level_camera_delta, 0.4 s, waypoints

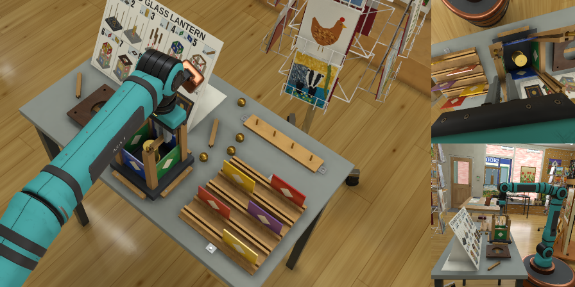R -86 975 684, 0 100 0, -77 0 64, 13. Camera 1172, 3 83 56, 100 -4 0

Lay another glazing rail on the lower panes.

R499522500500500500487
